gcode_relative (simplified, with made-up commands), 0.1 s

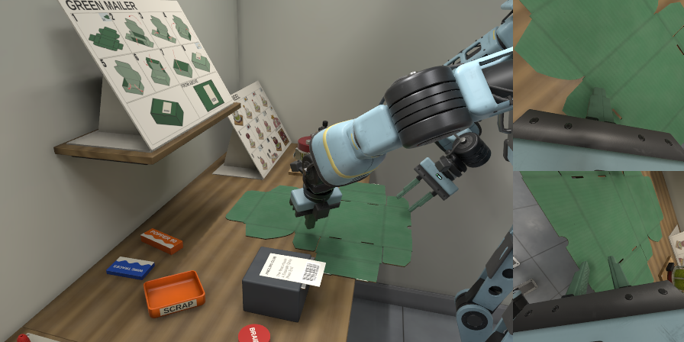R 280 -79 796, 67 16 -72, 73 -28 62, 35. L 513 97 787, 18 -38 -91, -82 -57 8, 0. Base. Camera 363 966 1286, 29 -88 -38, -95 -31 -2

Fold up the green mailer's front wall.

T1 G91 G1 X-4.2 Y5.7 Z-0.5 A-2.2 B-1.3 C3.2 S40.4
T2 G91 G1 X3.9 Y-3.0 Z0.0 A-0.1 B0.5 C-4.7 S0.5
